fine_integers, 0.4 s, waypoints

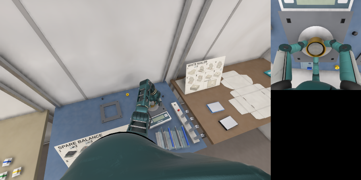R 472 -288 96, 0 -1 -100, 42 91 -1, 53, tips 0 -35 152, 30 17 152, -30 18 152. Base. Camera 100 -23 875, 56 -18 -81, -30 -95 0
47204,-28782,9649,-6741,-30684,84,5294,0,-3459,15224,3003,1734,15208,-3034,1752,15228,0,0,0

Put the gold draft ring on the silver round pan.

47210,-28797,9316,-6735,-30687,87,4600,0,-3363,15172,2864,1640,15169,-2885,1652,15178,-13,0,-5
